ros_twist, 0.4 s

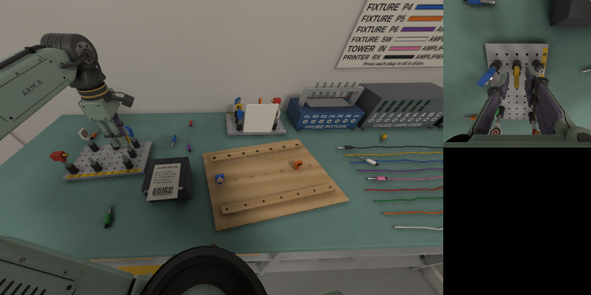R 698 197 108, 0 0 -100, -99 13 0, 28. Base. Camera 235 -20 451, 69 -18 -70, -25 -97 0

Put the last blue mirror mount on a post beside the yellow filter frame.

twist: {linear: {x: -0.065, y: -0.102, z: 0.078}, angular: {x: -0.12, y: 0.03, z: 0.04}}
gripper: {position: 0.028}
cmd_vel: {linear: {x: 0.000, y: 0.000}, angular: {z: 0.000}}
